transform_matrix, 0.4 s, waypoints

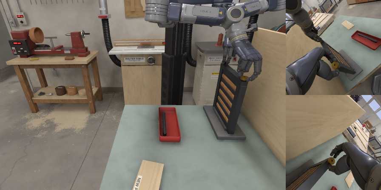R 575 -149 313, 0 -1 -100, 99 -10 0, 30, tips 14 23 125, 24 69 126, 6 68 125, -10 43 56, -22 42 51. L 381 -39 312, -1 0 -100, -75 66 1, 30, tips 16 -23 124, 25 -67 126, 7 -69 126, -10 -42 57, -22 -41 52. Base. Camera 973 -791 578, -80 37 -47, 44 90 -3
right matrix: 0.103 0.995 -0.001 0.575 0.995 -0.103 -0.007 -0.149 -0.008 0.000 -1.000 0.313; gripper: 0.030; thumb: 0.014 0.023 0.125; index: 0.024 0.069 0.126; middle: 0.006 0.068 0.125; ring: -0.010 0.043 0.056; little: -0.022 0.042 0.051
left matrix: -0.664 -0.748 -0.006 0.381 -0.748 0.664 0.002 -0.039 0.003 0.005 -1.000 0.312; gripper: 0.030; thumb: 0.016 -0.023 0.124; index: 0.025 -0.067 0.126; middle: 0.007 -0.069 0.126; ring: -0.010 -0.042 0.057; little: -0.022 -0.041 0.052
base: 0.000 0.000 0.000

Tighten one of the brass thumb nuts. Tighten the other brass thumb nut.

right matrix: -0.534 0.845 0.002 0.574 0.845 0.534 -0.004 -0.149 -0.004 0.000 -1.000 0.314; gripper: 0.032; thumb: 0.015 0.023 0.125; index: 0.024 0.071 0.126; middle: 0.006 0.070 0.126; ring: -0.010 0.039 0.064; little: -0.021 0.039 0.058
left matrix: -0.049 -0.999 -0.009 0.383 -0.999 0.049 -0.002 -0.040 0.002 0.009 -1.000 0.312; gripper: 0.032; thumb: 0.015 -0.023 0.124; index: 0.024 -0.070 0.126; middle: 0.006 -0.071 0.125; ring: -0.010 -0.040 0.062; little: -0.021 -0.039 0.056
